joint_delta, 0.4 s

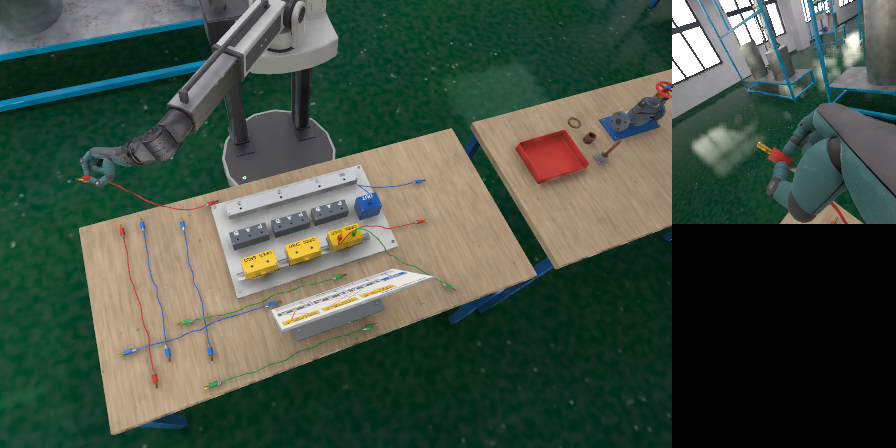R joints 42 98 240 122 67 -41, 572 -684 1209, 42 -74 -53, -87 -49 -2, 0, tips 19 36 105, 19 58 104, 7 32 70, -7 28 65, -17 31 57. Torso joints 708. Base. Camera 1344 -370 2276, -38 23 -90, 35 93 9

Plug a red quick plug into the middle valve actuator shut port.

R504533536477467487501t500507494i501493496m500500500r500500499l501500501 B500500500
